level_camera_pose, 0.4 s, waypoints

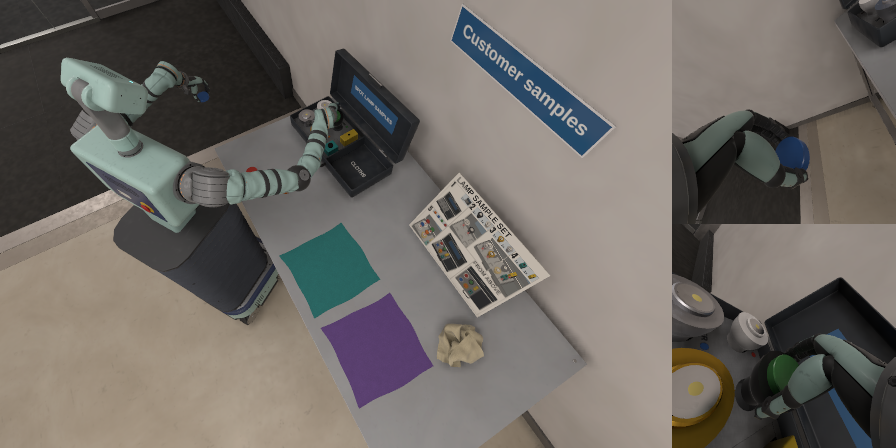R -24 1104 1058, 17 95 26, 21 -30 93, 67, tips 12 -1 106, 17 79 107, 3 78 105. L -597 1035 1125, 0 100 0, -48 0 -88, 44, tips 13 -11 104, 18 -67 105, 3 -69 106. Base. Camera 1207, -1 90 44, 100 2 0
R494776514517595526521470593067t500500500i500500500m500500500 L351759531500600500452500412044t500500500i500500500m500500500 B500500500

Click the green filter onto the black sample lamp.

R494776515512597520530477593052t500516501i500491501m500491499 L351759531500600500452500412029t501483497i499511499m500506499
